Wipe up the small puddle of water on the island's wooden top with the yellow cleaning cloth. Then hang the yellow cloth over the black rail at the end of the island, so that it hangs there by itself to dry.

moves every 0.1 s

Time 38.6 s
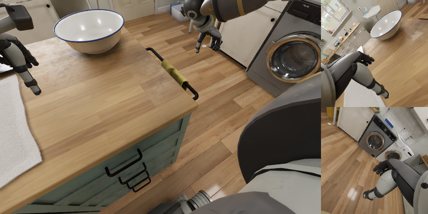C554 R546589389500600500592500540062t512502604i518576606m503576605r489577602l477576591e577514329 L431553309500600500553500415081t513510603i518411604m503410605r489410602l476412586e384528238

hold
hold
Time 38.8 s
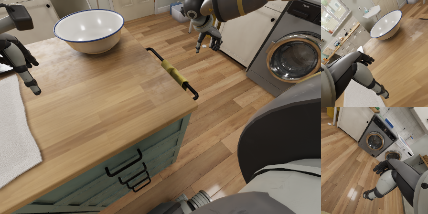C554 R546589389500600500592500540062t512502604i518576606m503576605r489577602l477576591e577514329 L431553309500600500553500415081t513510603i518411604m503410605r489410602l476412586e384528238

hold
hold
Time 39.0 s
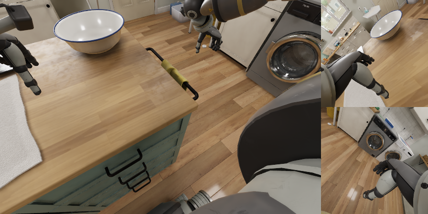C554 R546589389500600500592500540062t512502604i518576606m503576605r489577602l477576591e577514329 L431553309500600500553500415081t513510603i518411604m503410605r489410602l476412586e384528238

hold
hold
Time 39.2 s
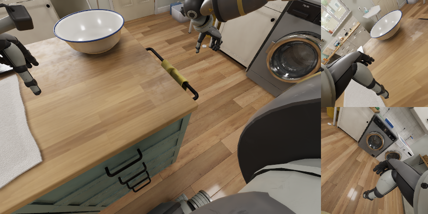C554 R546589389500600500592500540062t512502604i518576606m503576605r489577602l477576591e577514329 L431553309500600500553500415081t513510603i518411604m503410605r489410602l476412586e384528238

hold
hold
